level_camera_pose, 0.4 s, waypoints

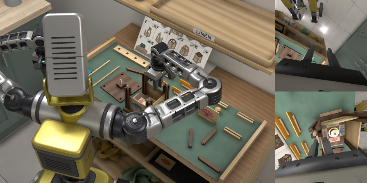R 89 1113 1081, 0 100 0, -65 0 -76, 20. L -373 1024 1055, 0 100 0, -93 0 36, 42. Base. Camera 1235, 0 73 69, 100 0 0
R522778520500600500435500424020 L407756514500600500407500536042 B500500500

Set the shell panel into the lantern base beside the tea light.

R522756520
